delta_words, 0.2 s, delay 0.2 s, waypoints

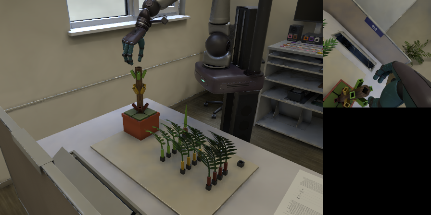R -117 303 1062, -5 100 3, -64 -1 -77, 41, tips 15 19 125, 24 75 125, 6 74 125, -10 40 66, -22 39 59. Base. Camera 673, 0 45 89, 100 1 0

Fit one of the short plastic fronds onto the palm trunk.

R left 70 up 5 near 15 tipaway 8 ccw 12 tipleft 8 open 1t500500500i500500500m500500500r500500500l500500500 B499500500
